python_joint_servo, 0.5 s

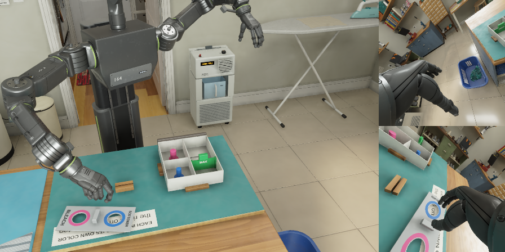R joints 91 57 -102 64 125 -55 -53, 604 -369 100, -1 1 -100, 67 74 0, 38, tips 12 14 104, 20 64 105, 5 64 106, -8 34 55, -18 33 50. L joints 54 117 -31 119 108 -68 14, 360 439 329, 0 0 -100, -100 0 0, 81, tips 13 10 103, 18 -89 104, 3 -90 105, -11 -90 102, -24 -88 86. Torso joints 748. Base. Camera 1364 -559 797, -70 48 -53, 58 82 -3
right.servo_j([1.583, 1.001, -1.773, 1.119, 2.180, -0.962, -0.930])
right.gripper.move(0.038)
right.move_thumb(0.012, 0.014, 0.104)
right.move_index(0.020, 0.064, 0.105)
right.move_middle(0.005, 0.064, 0.106)
right.move_ring(-0.008, 0.034, 0.055)
right.move_little(-0.018, 0.033, 0.050)
left.servo_j([0.941, 2.042, -0.542, 2.069, 1.891, -1.186, 0.239])
left.gripper.move(0.081)
left.move_thumb(0.013, 0.010, 0.103)
left.move_index(0.018, -0.089, 0.104)
left.move_middle(0.003, -0.090, 0.105)
left.move_ring(-0.011, -0.090, 0.102)
left.move_little(-0.024, -0.088, 0.086)
torso.move(0.748)
base.move(0.000, 0.000, 0.000)

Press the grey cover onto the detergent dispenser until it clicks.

right.servo_j([1.521, 0.966, -1.766, 0.981, 2.279, -1.012, -1.137])
left.servo_j([0.941, 2.043, -0.543, 2.070, 1.891, -1.186, 0.240])
